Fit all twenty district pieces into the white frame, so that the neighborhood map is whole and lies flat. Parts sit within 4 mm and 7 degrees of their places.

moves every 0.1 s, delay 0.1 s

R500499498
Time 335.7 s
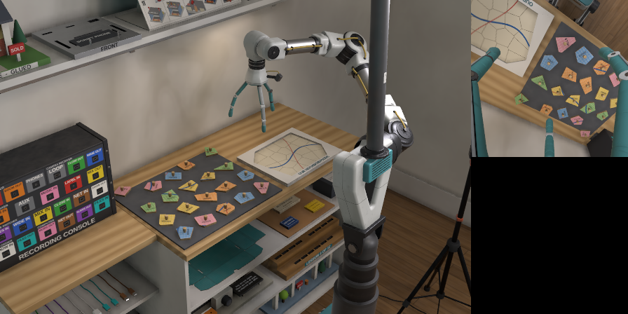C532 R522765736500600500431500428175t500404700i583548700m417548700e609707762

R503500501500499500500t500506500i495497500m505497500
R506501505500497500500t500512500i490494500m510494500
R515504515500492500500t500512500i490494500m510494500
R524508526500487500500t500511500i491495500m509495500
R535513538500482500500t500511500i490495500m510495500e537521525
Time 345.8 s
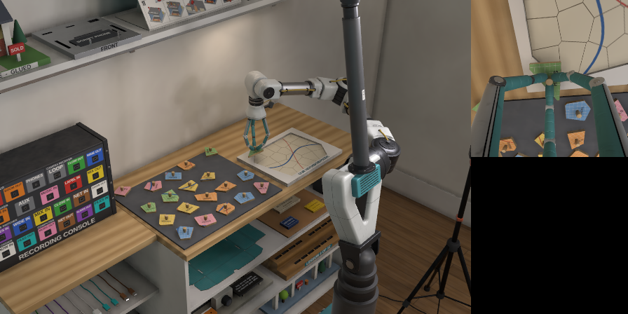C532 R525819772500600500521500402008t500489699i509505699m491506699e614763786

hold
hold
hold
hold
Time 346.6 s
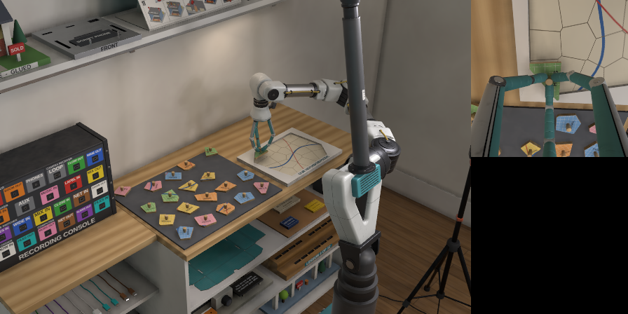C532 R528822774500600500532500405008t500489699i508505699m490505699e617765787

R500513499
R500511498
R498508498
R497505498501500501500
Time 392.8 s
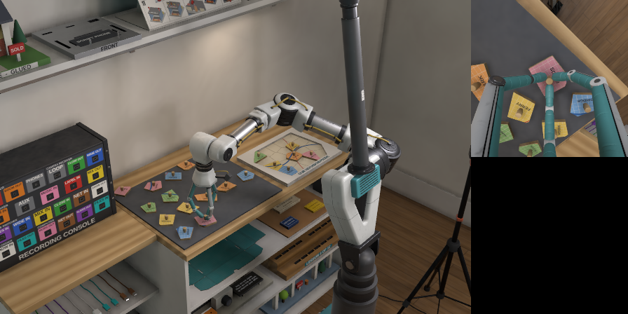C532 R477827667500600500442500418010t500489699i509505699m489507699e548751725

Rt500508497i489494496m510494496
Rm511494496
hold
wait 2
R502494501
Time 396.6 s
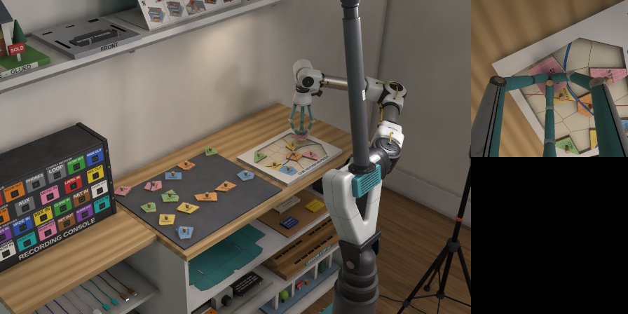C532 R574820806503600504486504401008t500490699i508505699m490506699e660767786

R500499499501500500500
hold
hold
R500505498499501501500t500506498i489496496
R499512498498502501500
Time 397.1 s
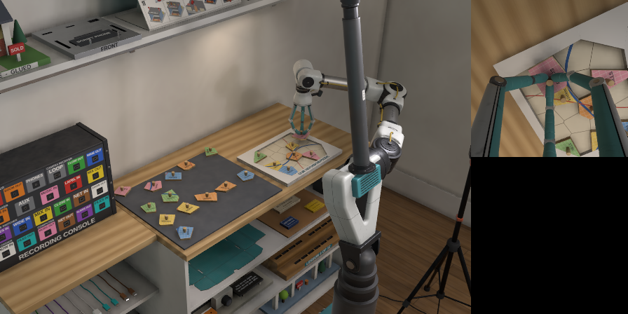C532 R575820807504600505486505401008t500490699i508505699m490506699e660767786

R499515499
R499514499
R500509499
R500504498
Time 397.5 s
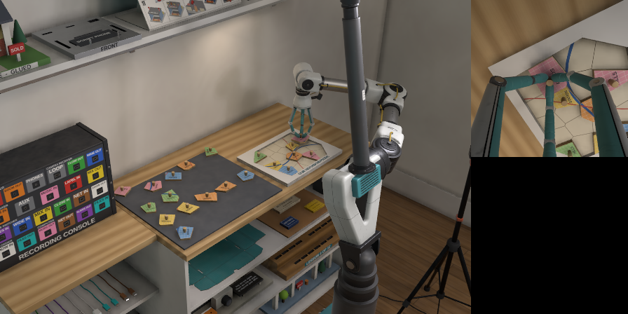C532 R574824807503600503484503401008t500490699i508505699m490506699e661769786

R499501497
hold
R498499497
R499500497e502497499
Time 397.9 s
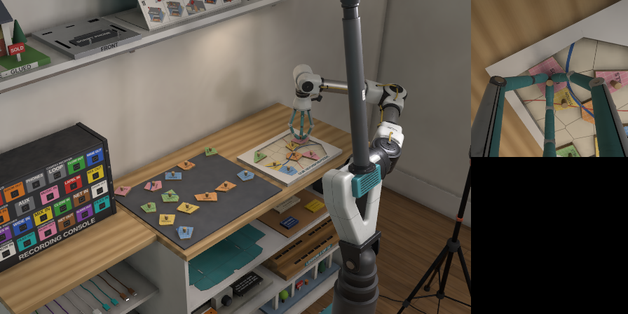C532 R574826807503600503484503401008t500490699i508505699m490506699e661769786

R499502498e503499499
R500503498500500501500
R501503499499500501500
R502502500498500502500
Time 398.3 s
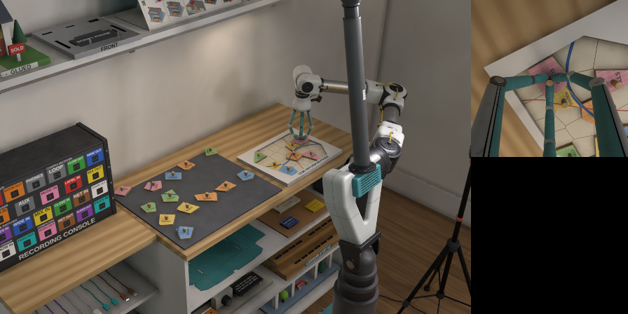C532 R574827806502600503484503401008t500490699i508505699m490506699e661769786

R502501501498500502500
R501500500498500502500
hold
R500499499
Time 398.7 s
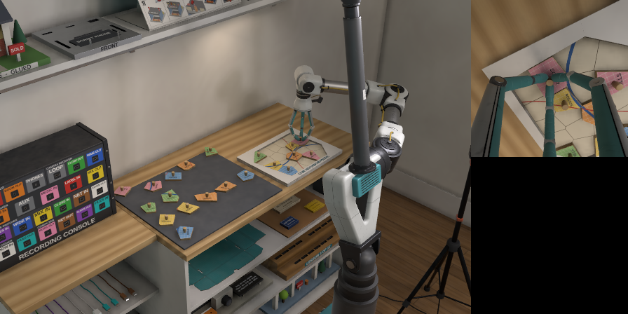C532 R574828807500600501484501401008t500490699i508505699m490506699e662769786

hold
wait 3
R500498498m512496496
hold
hold
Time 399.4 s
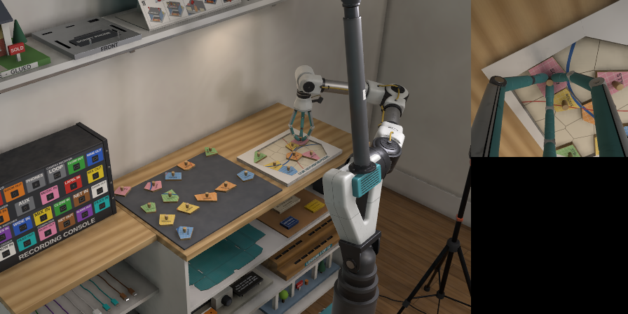C532 R574828807500600500484500401008t500490699i508505699m490507699e663769785

R499499498t500503499i494498498m506497498
Rt500499500i499500500m500499500
Ri501500500m499500500
Rt500498500i501501500m498501500
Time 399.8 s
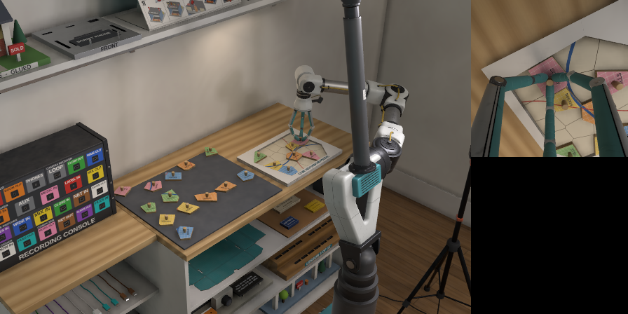C532 R574828806500600500484500401009t500490699i509506699m489507699e662769786

R500497499t500498500i501501500m498501500
R500494498t500497500i502502500m498501500
R499487497t500491500i508504500m493504500
R496480494t500490500i509505500m493504500
R489476486
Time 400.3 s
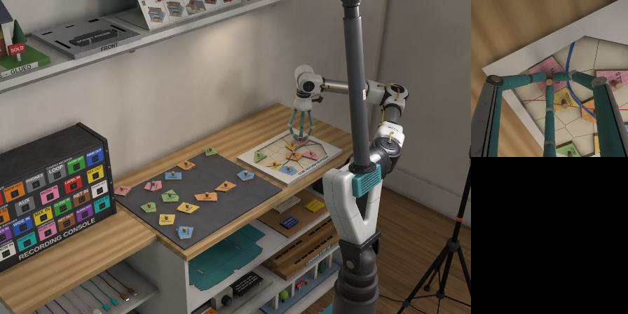C532 R574827806500600500484500401019t500484699i513508699m485509699e662769786

R479475475
R467479461t500499501i501500500m499500500e472487505
R456483450i501500500e465483505
R449487441
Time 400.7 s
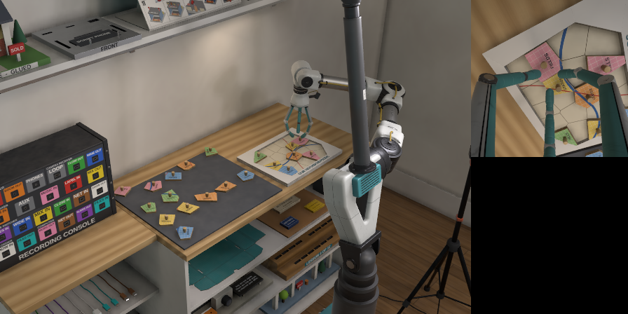C532 R568820800500600500484500401033t500477699i520512699m480512699e657766786

R445489436
R443493433e443484502
R442496433e441486500
R442498433e438485496
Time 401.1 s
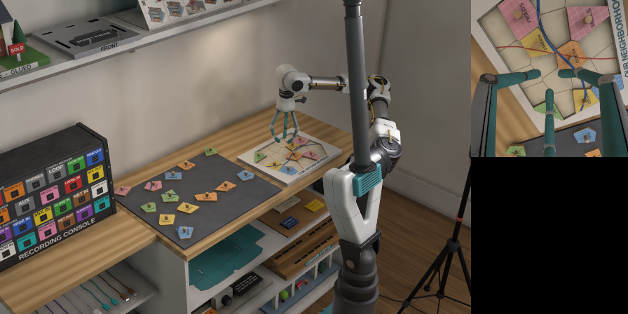C532 R552816781500600500484500401034t500476700i520512699m480512699e641760788

R442499433e436488493
R443501433e435489489
R443502434e433492485
R447504438e436494482
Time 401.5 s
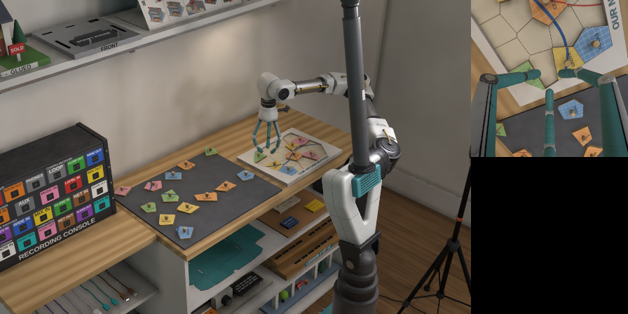C532 R533816760500600500484500401034t500476700i520512699m480512699e620755786

R453505444e443496481
R464506457
R475506470
R486504483
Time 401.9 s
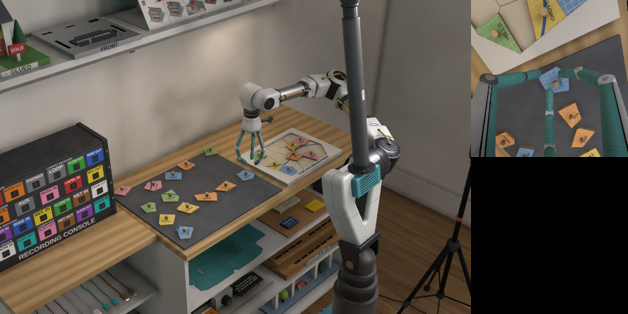C532 R517818743501600500484500401034t500476700i520512699m480512699e600752779

hold
hold
R500499498
hold
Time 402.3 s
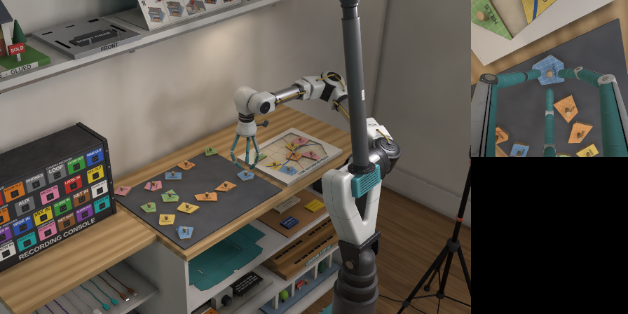C532 R514819739500600500484500401034t500476700i520512699m480512699e596753778

hold
R500510499t500506500i495497500m505497500
R501521499t500512500i490494500m509494500
R501526499t500513500i490494500m510494500
R500523499t500503499i497498499m503498499
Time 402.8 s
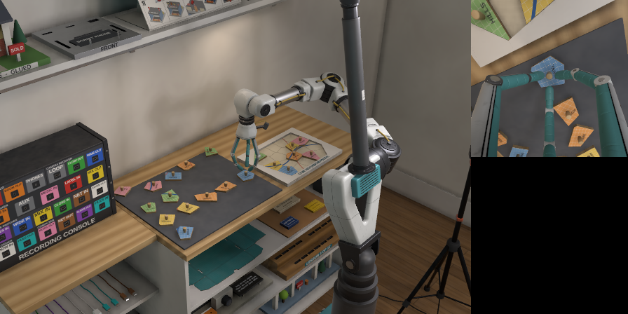C532 R514823739500600500484500401017t500486700i513508700m486508699e596754778

R500514498t500507497i491495497m509495497
Rt500501500i500500501m500501500
Rt500505499i495497499m505498499
Rt500508498i490494496m510495497
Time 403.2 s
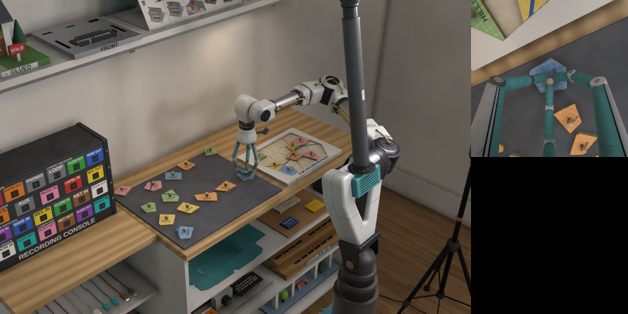C532 R514828739500600500484500401010t500489699i510506700m490506699e596758779

Rm510494496
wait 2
R502495500
R504489503
R512480512500499500500e518491505
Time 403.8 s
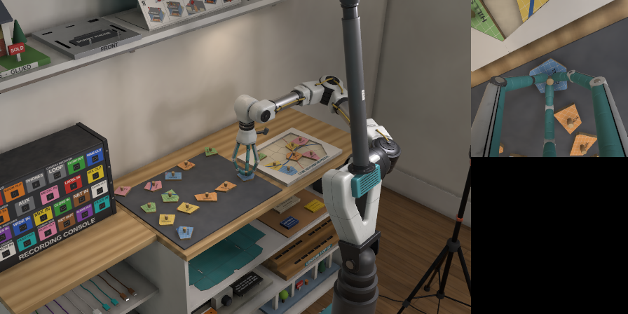C532 R514828739500600500484500401008t500490699i509505699m490505699e596758779

R522475523500498500500e530490509
R535475538500496500500e545493514
R546479550500495500500
R554484559500494500500
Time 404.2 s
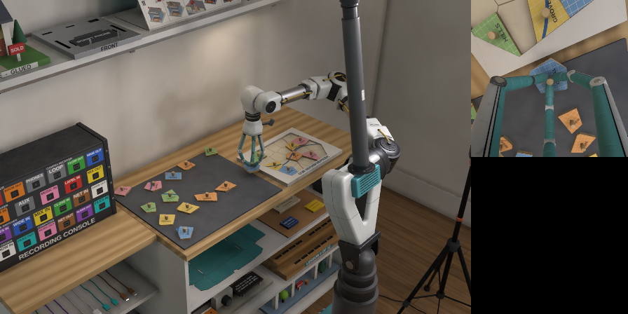C532 R521821747500600500487500401008t500490699i509505699m490505699e604755781

R558488562501494500500
R556494559501494500500e566511511
R550500553501495499500
R538504541500496499500
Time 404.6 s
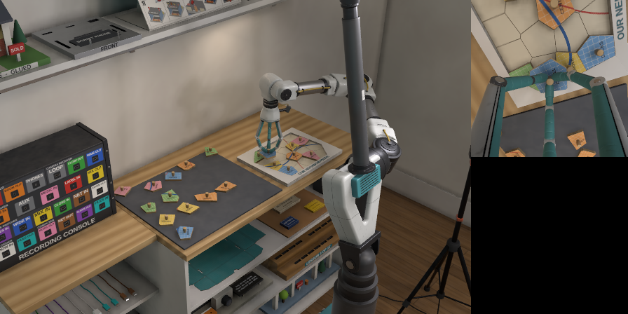C532 R539818767499600500493500400008t500490699i509505699m491505699e625758787

R527507528
R515506515
hold
R502500501
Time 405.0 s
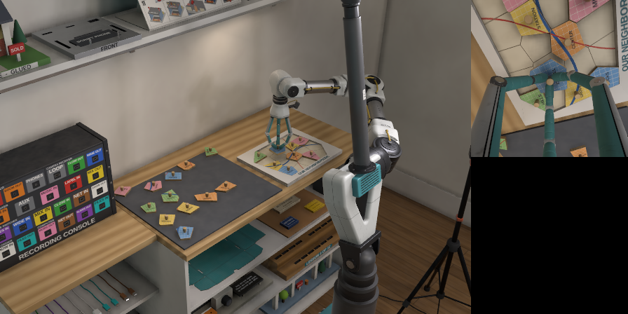C532 R548820776500600499496499400008t500490699i509505699m491505699e637761788

R500499499501500500500
hold
Ri489495496m509495497
R500499499
R500504499
